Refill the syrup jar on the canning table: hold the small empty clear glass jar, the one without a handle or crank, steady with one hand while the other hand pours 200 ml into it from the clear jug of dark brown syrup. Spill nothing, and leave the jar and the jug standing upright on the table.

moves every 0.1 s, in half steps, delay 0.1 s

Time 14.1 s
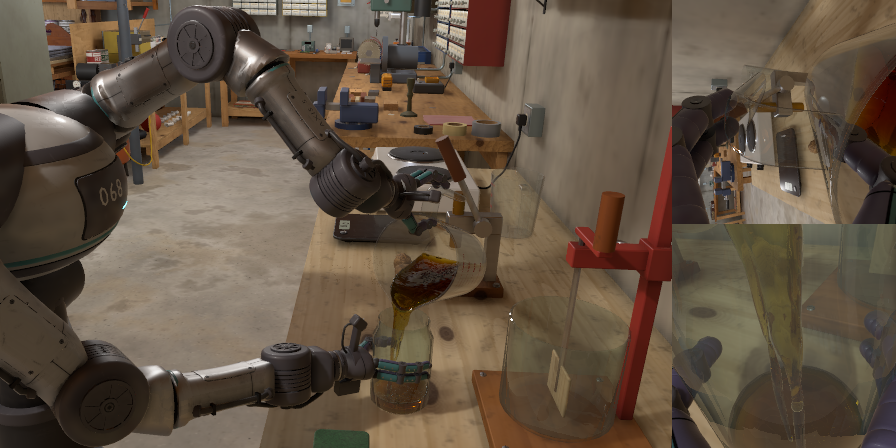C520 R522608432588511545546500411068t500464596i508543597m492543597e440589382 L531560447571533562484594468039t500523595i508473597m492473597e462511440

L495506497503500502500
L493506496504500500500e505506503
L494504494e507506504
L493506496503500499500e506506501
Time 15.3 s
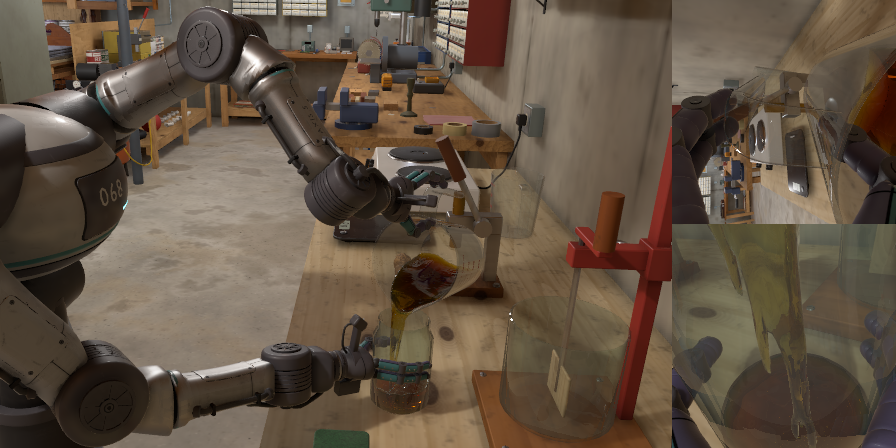C520 R522608432588511545546500411068t500464596i508543597m492543597e440590382 L530560446572528563487595473039t500522594i508472597m492473597e464512442

hold
hold
hold
hold
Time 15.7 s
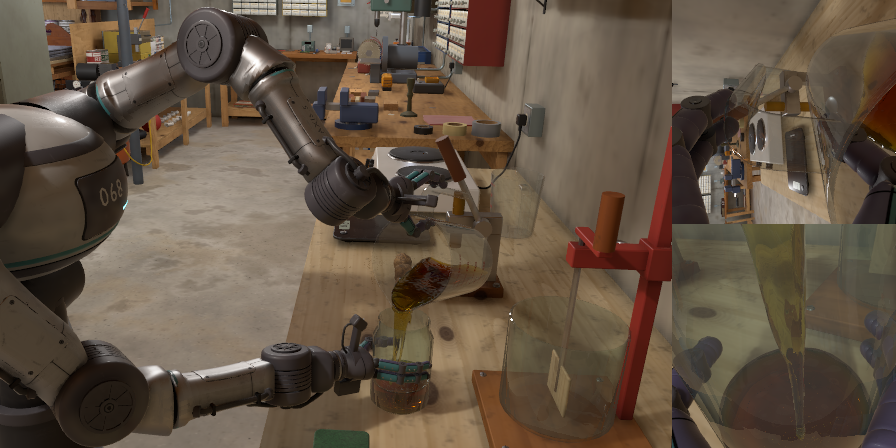C520 R522608432588511545546500411068t500464596i508543597m492543597e440590382 L530560446572528563487595473039t500522594i508472597m492473597e464512442

hold
hold
hold
hold
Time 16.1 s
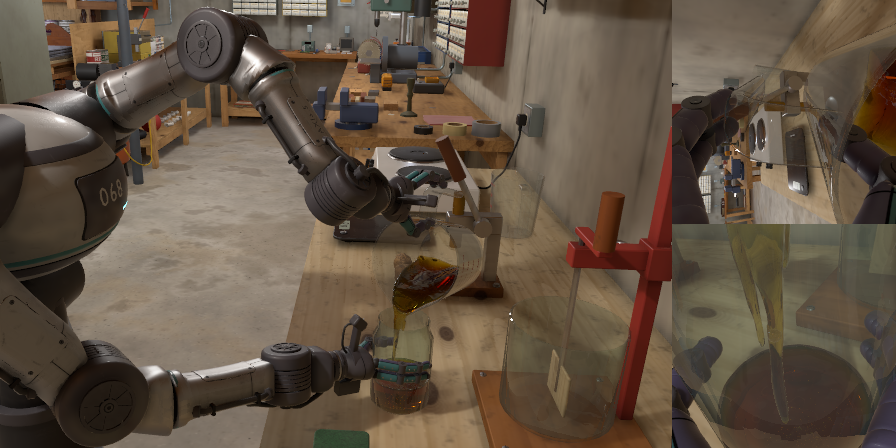C520 R522608432588511545546500411068t500464596i508543597m492543597e440590382 L530560445572528563487595473039t500522594i508472597m492473597e464512442

hold
hold
hold
Lt500464479m500538482
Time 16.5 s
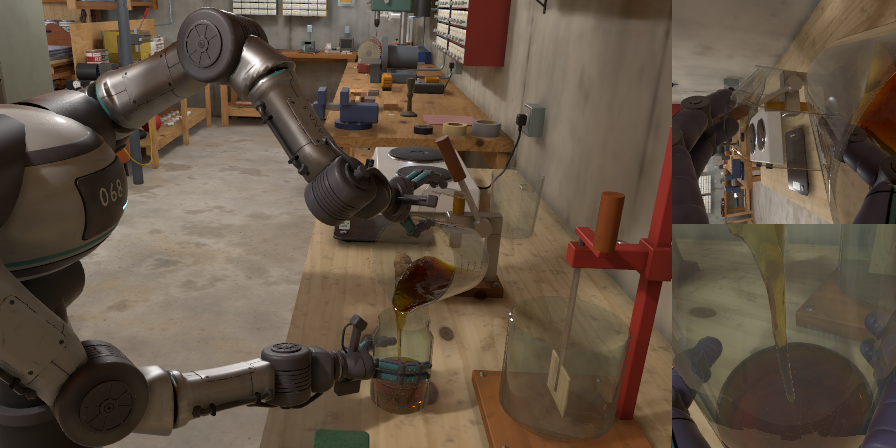C520 R522608432588511545546500411068t500464596i508543597m492543597e440590382 L530560446572528563487595473039t500523594i508472597m492473597e464512442

hold
hold
hold
hold
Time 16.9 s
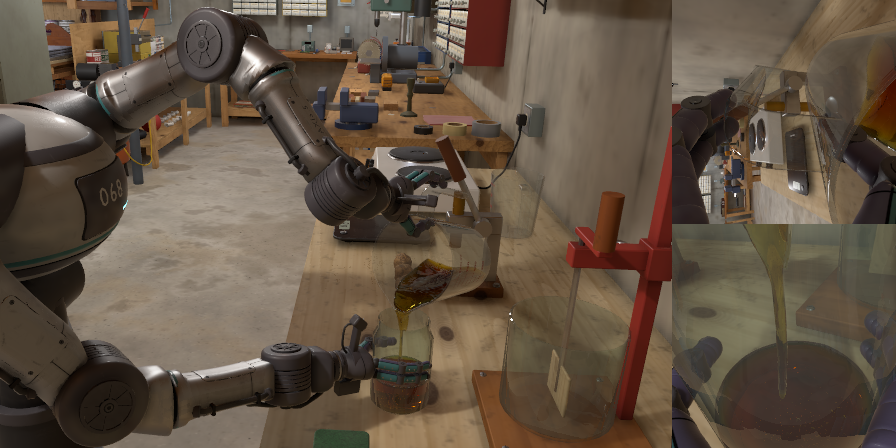C520 R522608432588511545546500411068t500464596i508543597m492543597e440590382 L530560445572528563487595473039t500522594i508472597m492473597e464512442

hold
hold
hold
hold
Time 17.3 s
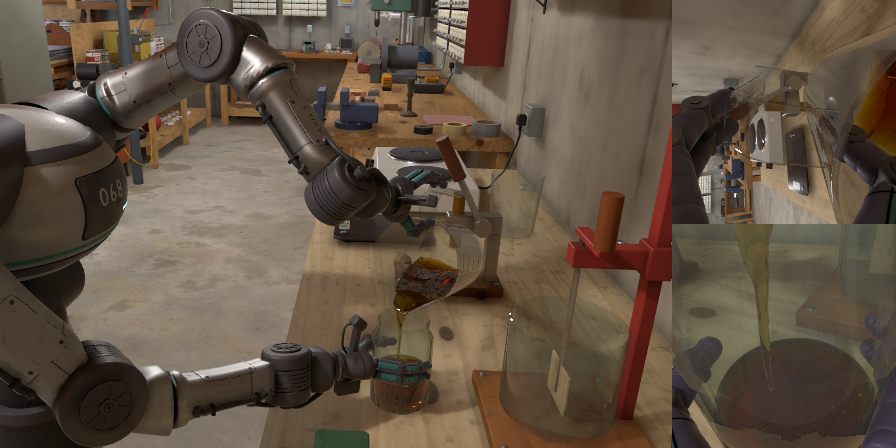C520 R522608432588511545546500411068t500464596i508543597m492543597e440590382 L530560445572528563487595473039t500522594i508472597m492473597e464512442

L497506501
L502508508494500506500
L507512516487500511500
L511514521481500516500
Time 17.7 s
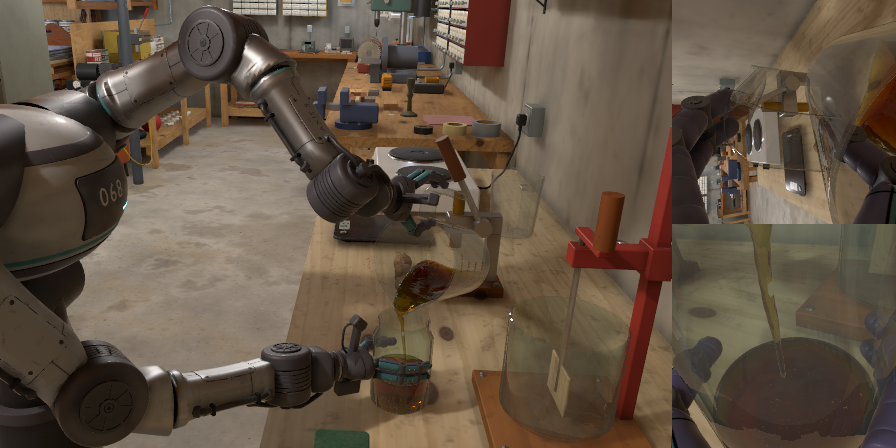C520 R522608432588511545546500411068t500464596i508543597m492543597e440590382 L531560447571533562484593468039t500522594i508472597m492473597e464511444

L513516524477500519500
L514518527475500518500
L515518525475500518500
L511516521481500516500
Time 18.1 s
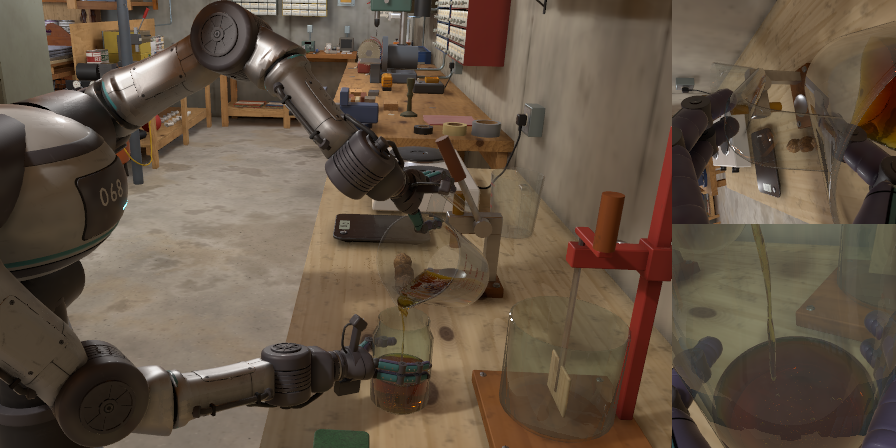C520 R522608432588511545546500411068t500464596i508543597m492543597e440590382 L535564453566554553472583451039t500523595i508473597m492473597e466511453

L507512516486500512500
hold
hold
hold
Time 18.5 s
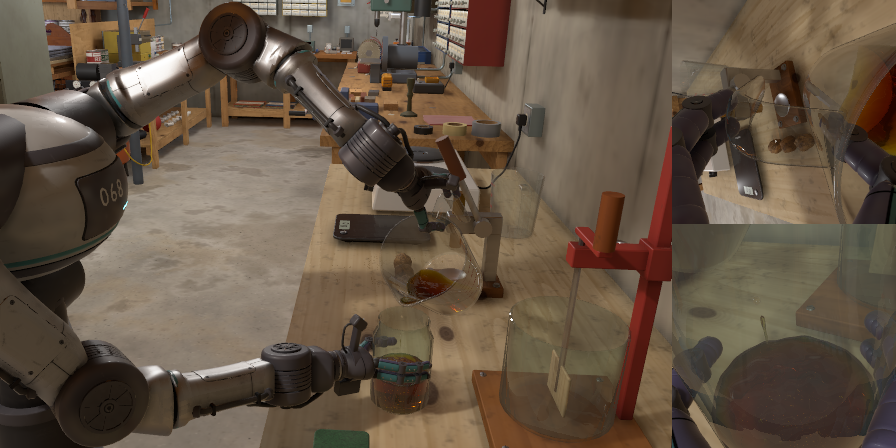C520 R522608432588511545546500411068t500464596i508543597m492543597e440590382 L536565455564558550470579447039t500523595i508473597m492474597e467511456

hold
hold
hold
hold
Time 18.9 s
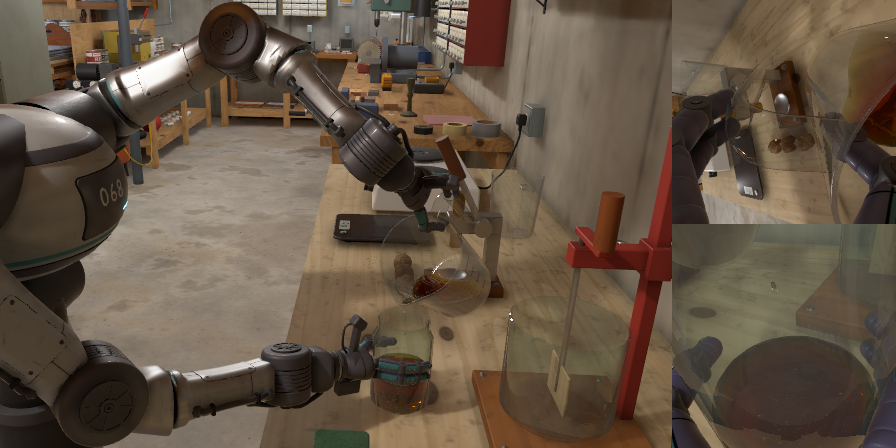C520 R522608432588511545546500411068t500464596i508543597m492543597e440590382 L536565455564558550470579447039t500523595i508473597m492474597e467511456

hold
hold
L502500508493500507500
L508498514486500512500
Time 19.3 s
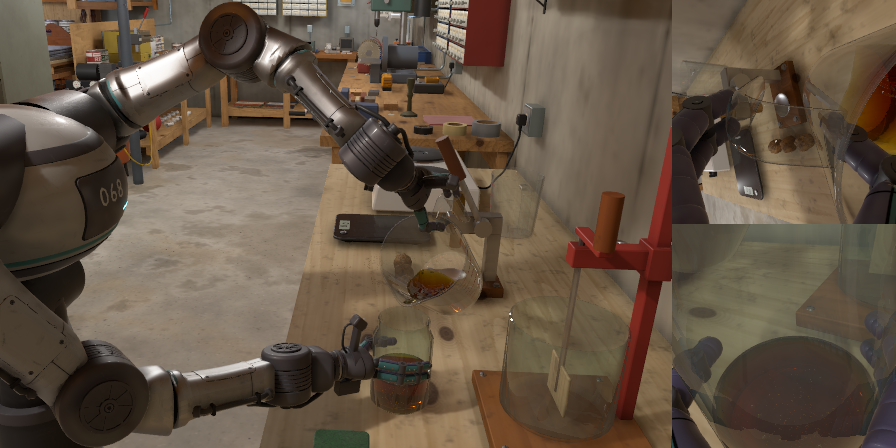C520 R522608432588511545546500411068t500464596i508543597m492543597e440590382 L537565455563560549468577445039t500524595i508474597m492474597e467511457

L508490514487500511500
L503484511489500507500t500461477i500535483m500535484
L496480514486500508500
L488482523483500513500
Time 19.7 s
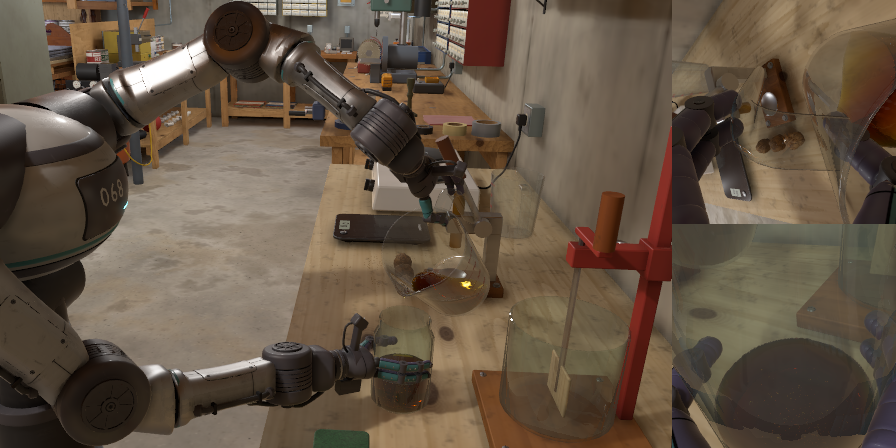C520 R522608432588511545546500411068t500464596i508543597m492543597e440590382 L537562459558571541462568437039t500525595i508475596m492475596e467511463

L476492535478500517500
L466502547472498518500
L459510555470498519500
L457514558470500519500e475506588
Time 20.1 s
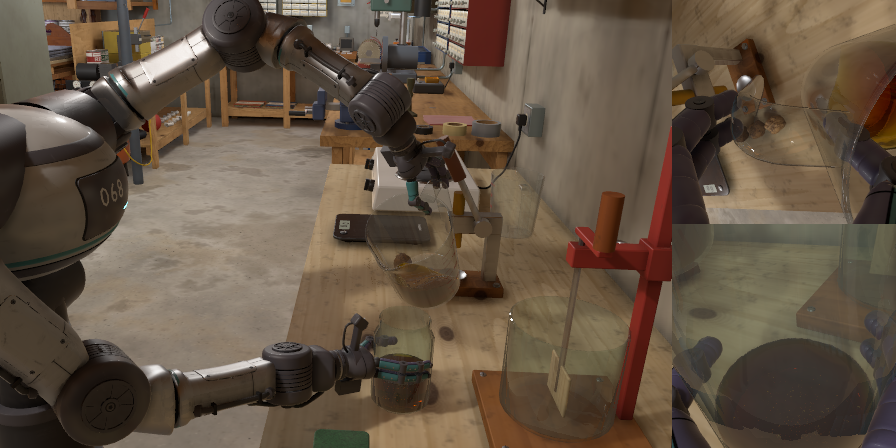C520 R522608432588511545546500411068t500464596i508543597m492543597e440590382 L531563468548583528456551426039t500525595i508475596m492475596e463508476

L455520562471500520500
L451524564470500519500
L450530566470500519500
L452534567471500520500
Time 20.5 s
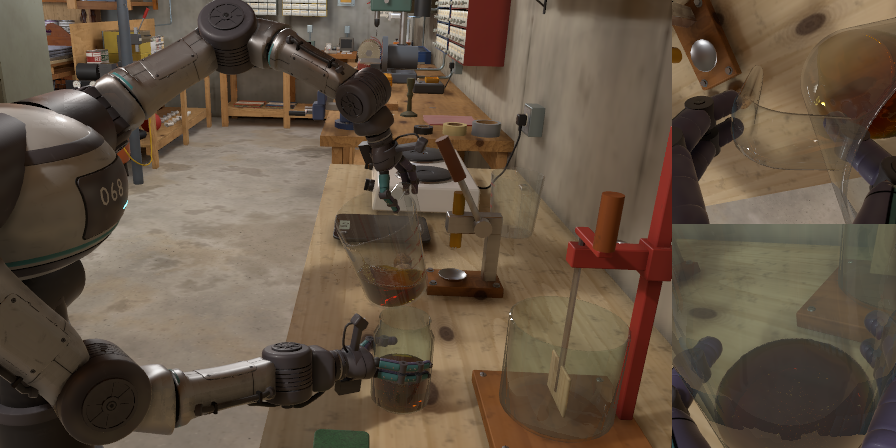C520 R522608432588511545546500411068t500464596i508543597m492543597e440589382 L521569481536593508450527418039t500525595i508475596m492475596e455512495

L454538563470500519500
L457542558470500519500
L459548555471500520500
L463552553472500518500
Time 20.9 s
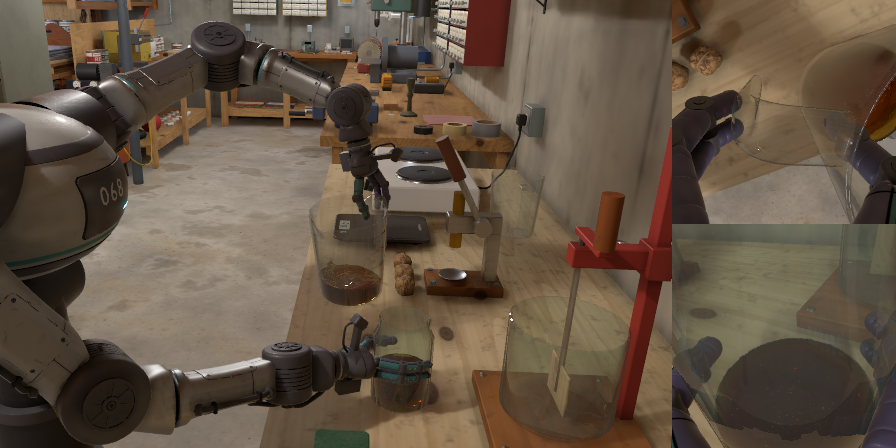C520 R522608432588511545546500411068t500464596i508543597m492543597e440589382 L512579494523597487448501415039t500525596i508475596m492475596e449522506

L469554542483500513500
L475554529492500505500
L486544515
L493534507
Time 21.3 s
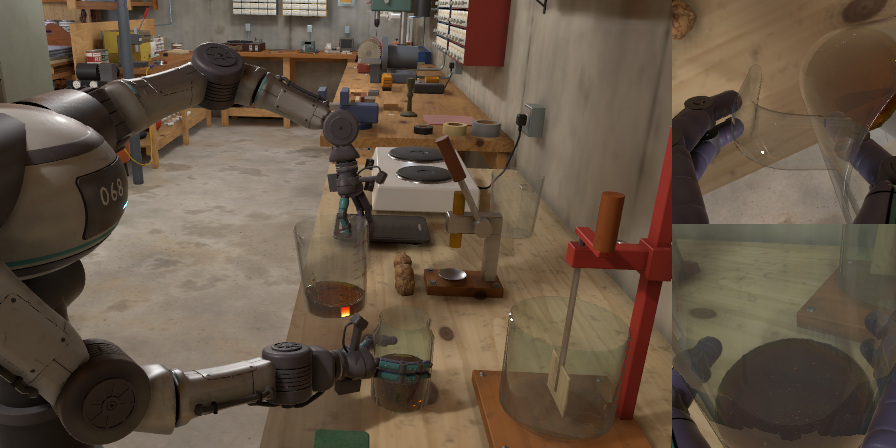C520 R522608432588511545546500411068t500464596i508543597m492543597e440589382 L507591501518596480448492415039t500525596i508475596m492475596e448529509

L496520502
L498510499
L498506499
L498504499500500500500
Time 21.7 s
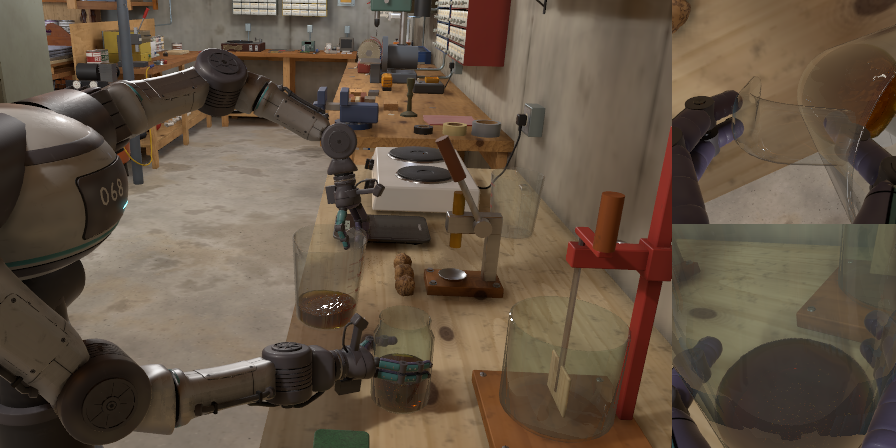C520 R522608432588511545546500411068t500464596i508543597m492543597e440589382 L507595501518596480448492415039t500525596i508475596m492476596e449530509

L498502499e499506502
L498500499500500500500e498508503
hold
L497498498500500500500
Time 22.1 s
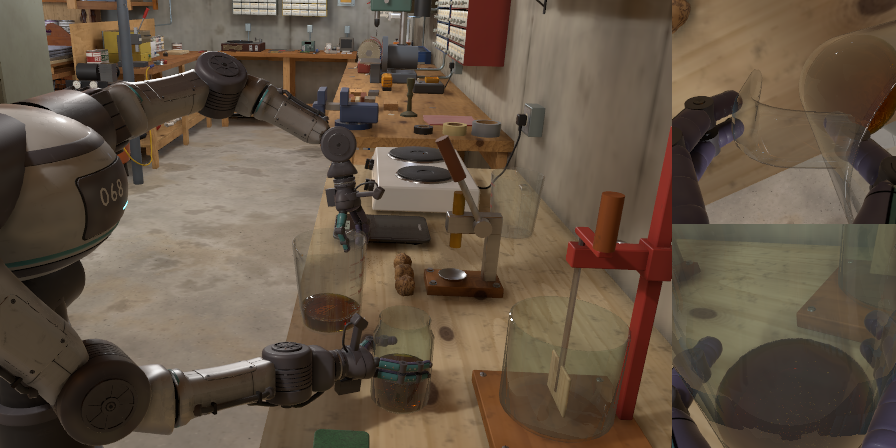C520 R522608432588511545546500411068t500464596i508543597m492543597e440589382 L507596501518596481448493415039t500525596i508475596m492476596e448531509

Rt500543489i500458495m500459495
L498498499
hold
Rt500536494i500465498m500466498 L498502499500500500500t500465483i500528489m500528489
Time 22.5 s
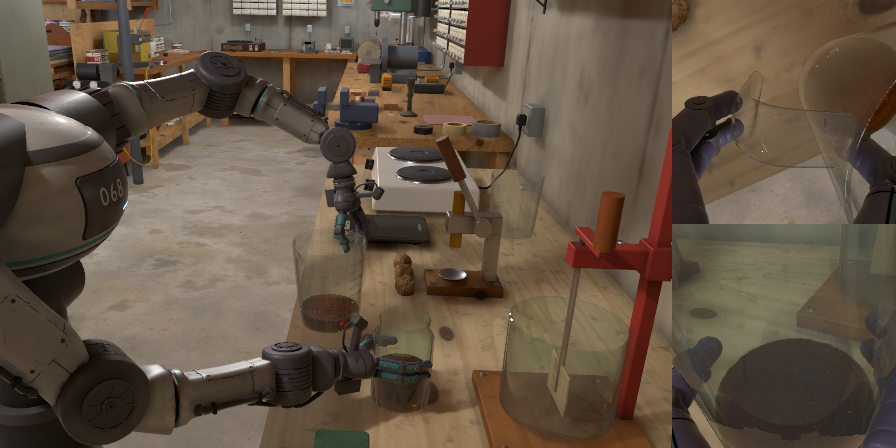C520 R522608432588511545546500411068t500464596i508543597m492543597e440589382 L507596501519596481448493415039t500525596i508475596m492476596e448531509

Rt500514500i500487502m500487502 Lt500485497i500512498m500512498
Rt500499500i500500501m500500501 Lt500501500i500500501m500500501
Li500500501m500500501
Ri500500501m500500501 Lt500501500i500500499m500501500
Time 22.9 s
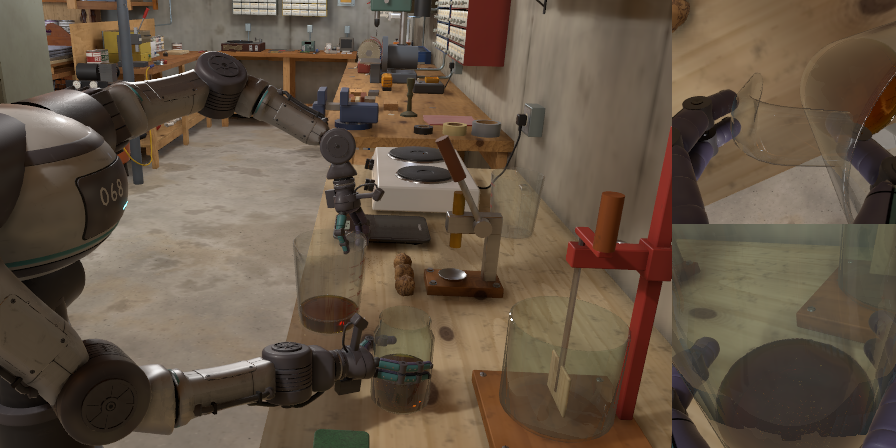C520 R522608432588511545546500411074t500461595i508546597m492545597e440589382 L507596501519596481448494415043t500527596i508473597m492473597e448531509

Rt500500501 Li500500499m500500499
Rt500499501i500501501m500501501 Lt500502500i500499500m500499500
Rt500493501i500503500m500503500 Lt500506500i500495500m500495500
Rt500490500i500503500m500504500 Lt500510500i500490500m500490500
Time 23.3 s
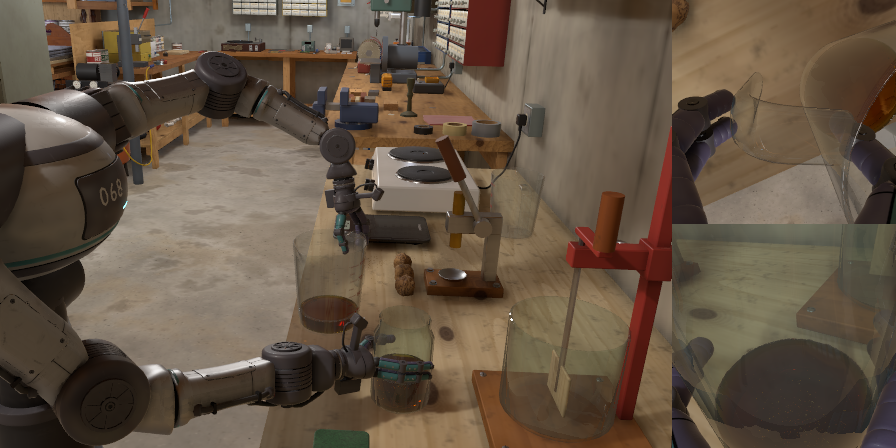C520 R522608432588511545546500411082t500455596i508549597m492548597e440589382 L507596501519596481448493415050t500531596i508470596m492470597e448531509

Rt500490499m500503499 Lt500511500i500489500m500489500
Lt500511500i500489500m500489500
Rt500499500
Rt500502501
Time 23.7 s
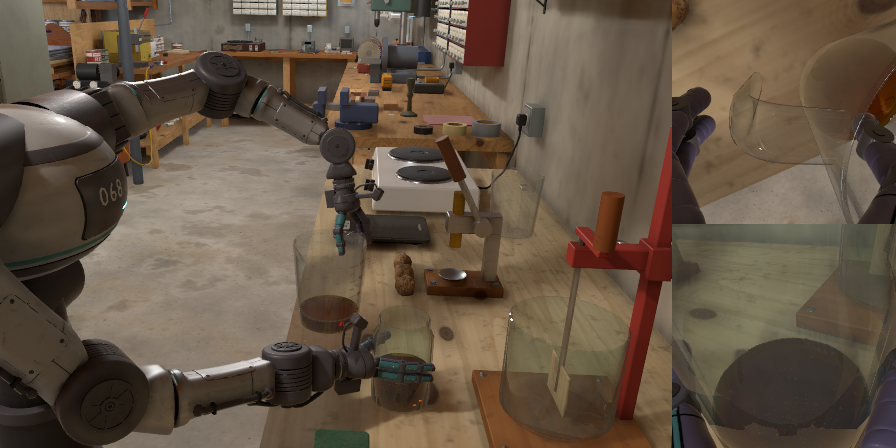C520 R522608432588511545546500411083t500448595i508551596m492550597e440589382 L507596501519596481448493415072t500542596i508458597m492459597e448531509

Rm500499500 Li500499500
hold
Rt500501500i500498501
Ri500497501
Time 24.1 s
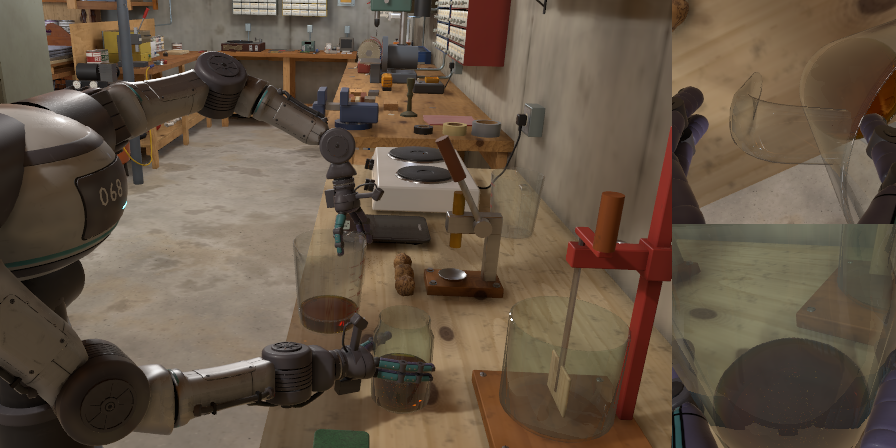C520 R522608432588511545546500411083t500450596i508551596m492549597e440589382 L507596501519596481448493415075t500544596i508457596m492458597e448531509

hold
hold
hold
L500498500
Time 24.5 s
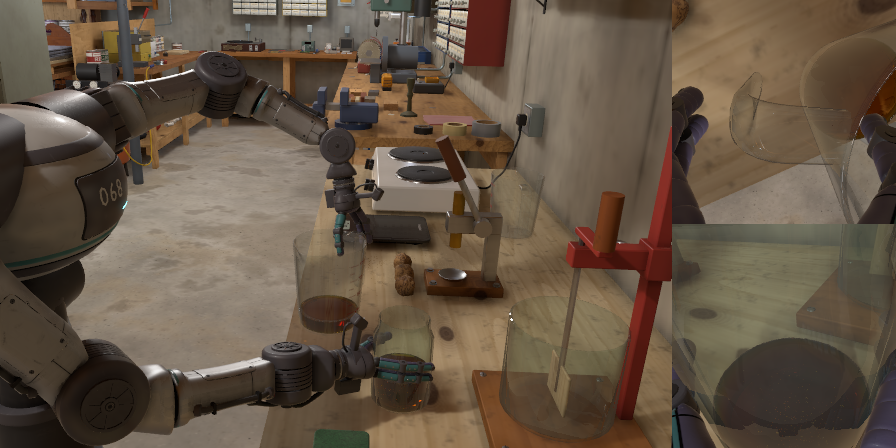C520 R522608432588511545546500411083t500450596i508549597m492549597e440589382 L507596501519596481448493415075t500544596i508457596m492458597e448531509

L499490502
L499480502
R492498498 L496468502
R484494492 L496458502
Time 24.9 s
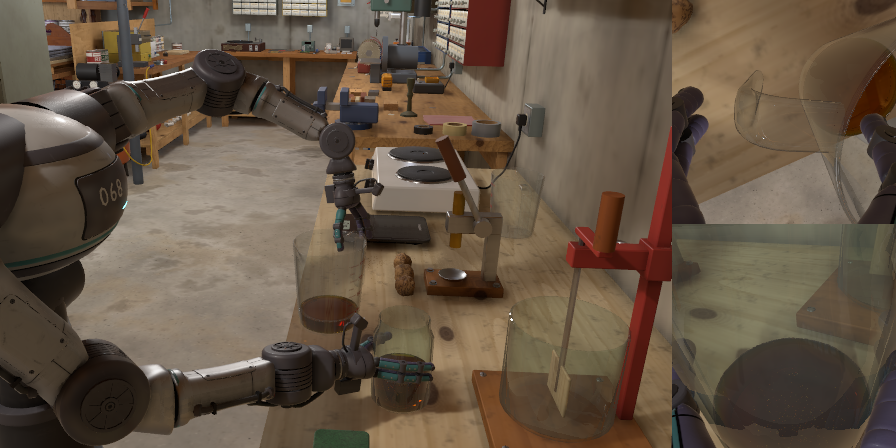C520 R522608432588511546546500411083t500450596i508549597m492549597e439590382 L506592501519596481448493415075t500544596i508457596m492458597e447529510

R473490483501500498500 L496446502
R464488478i500501500 L496436502
R454486476 L496432502
R445484476 L497434505
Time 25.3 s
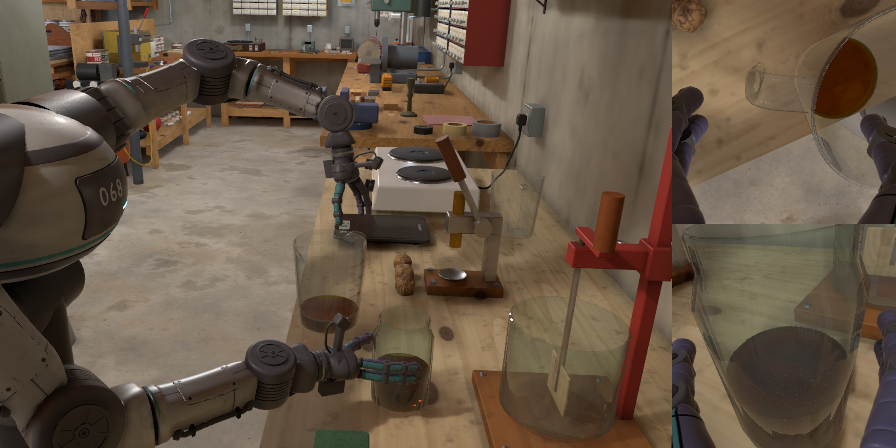C520 R514606428589510545546500411083t500450596i508549597m492549597e434594372 L506579502519596481448493415075t500544596i508457596m492458597e444525511

R441482473499500502500 L497446505
R444478473 L496460502
R455480477 L498478499
R468484483 L500492500
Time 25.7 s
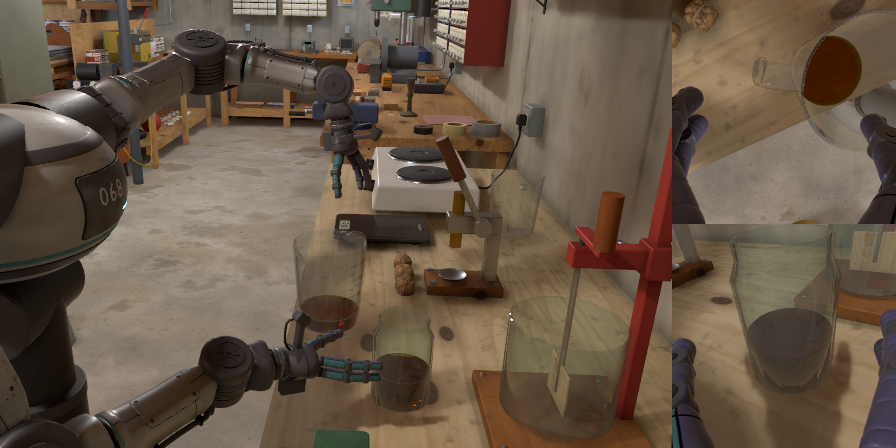C520 R502601422588511545546500411083t500450596i508550597m492549597e429596360 L505570503519596481448493415075t500544596i508457596m492458597e442522511

R482492491
R495496497
hold
hold
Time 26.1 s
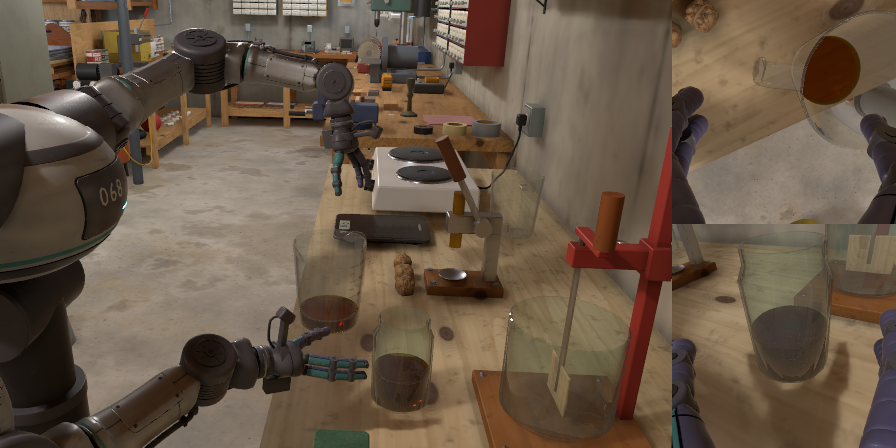C520 R501601421588511545546500411083t500450596i508550597m492549597e428596358 L505570503519596481448493415075t500544596i508457596m492458597e442522510

hold
hold
hold
hold
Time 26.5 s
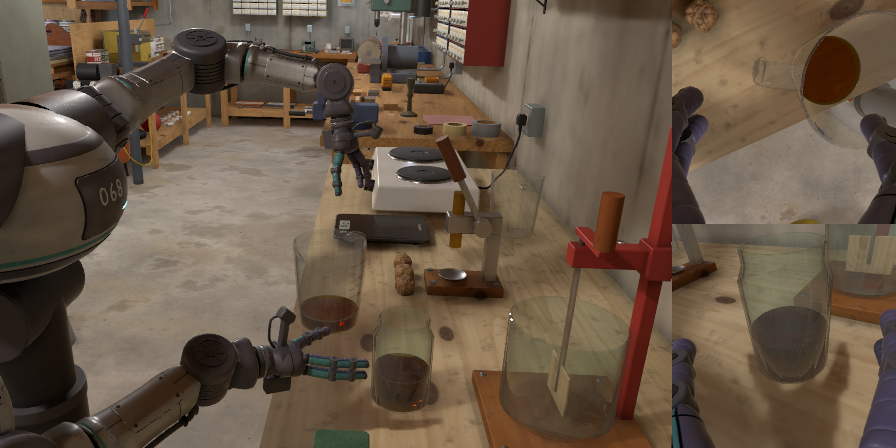C520 R501601421588511545546500411083t500450596i508550597m492549597e428596358 L505570503519596481448493415075t500544596i508457596m492458597e442522510

hold
hold
hold
hold
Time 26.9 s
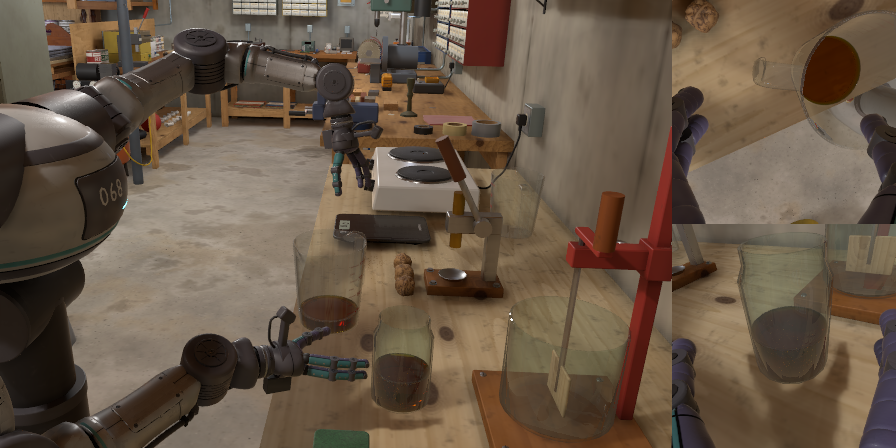C520 R501601421588511545546500411083t500450596i508550597m492549597e428596358 L505570503519596481448493415075t500544596i508457596m492458597e442522510

hold
hold
hold
hold
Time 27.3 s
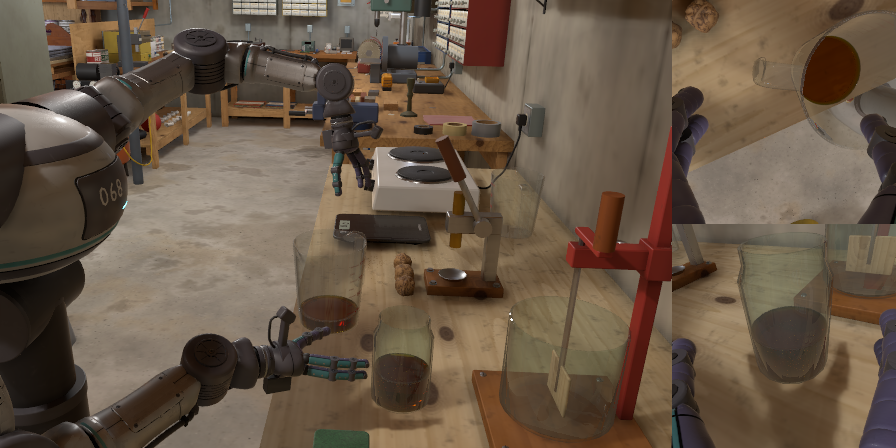C520 R501601421588511545546500411083t500450596i508550597m492549597e428596358 L505570503519596481448493415075t500544596i508457596m492458597e442522510

hold
hold
hold
hold
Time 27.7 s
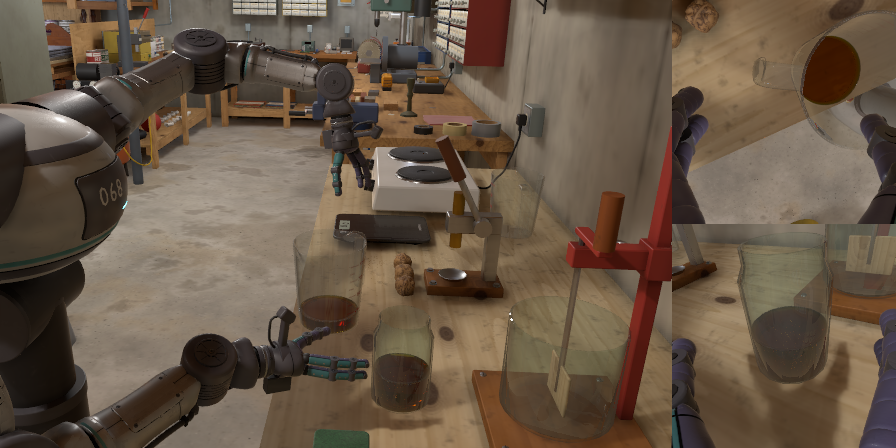C520 R501601421588511545546500411083t500450596i508550597m492549597e428596358 L505570503519596481448493415075t500544596i508457596m492458597e442522510

done
